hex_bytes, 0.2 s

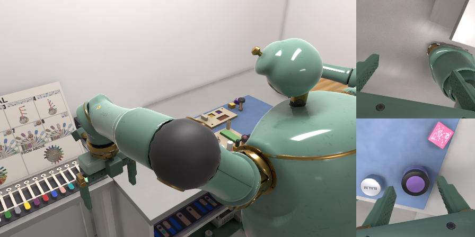R 518 685 1228, 0 100 0, 40 0 92, 64. L -161 528 541, 0 100 0, 75 0 66, 110. Base. Camera 745, 0 52 86, 100 0 0

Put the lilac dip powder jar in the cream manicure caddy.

7F87F889F8008008006A0800800800800800800000800800800
